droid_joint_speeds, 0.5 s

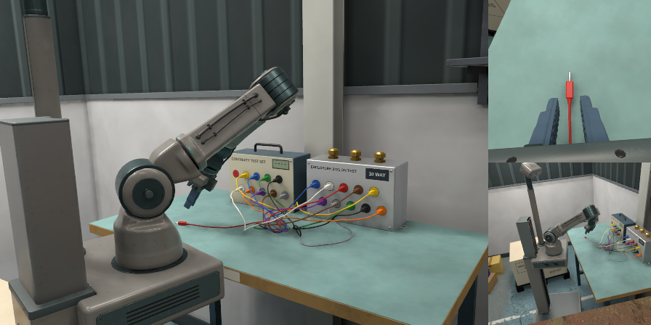R joints 19 58 69 117 -37 38 -58, 377 330 78, -28 42 -86, 83 55 0, 24. Torso joints 573. Base. Camera -335 -818 450, 63 76 -18, 77 -64 -4

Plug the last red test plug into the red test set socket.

[-0.13, 0.03, -0.20, 0.05, -0.09, -0.25, 0.13, 0.79, 0.000, 0.000, 0.000, 0.000]
